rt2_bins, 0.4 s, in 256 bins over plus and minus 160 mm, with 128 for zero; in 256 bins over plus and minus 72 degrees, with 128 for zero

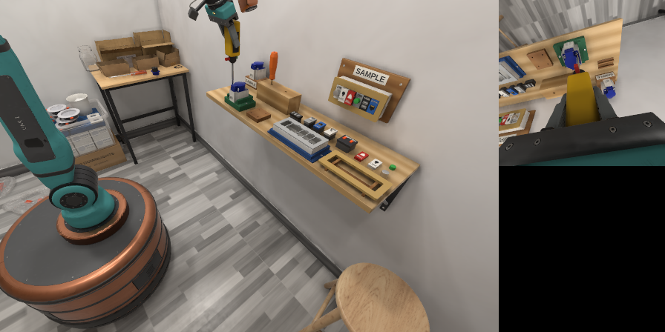R 717 52 1086, 41 10 -91, -24 97 0, 42. Base. Camera 421 -776 1290, 31 67 -67, 92 -39 4

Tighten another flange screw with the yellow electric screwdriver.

0 129 128 122 128 128 128 181 128 128 128
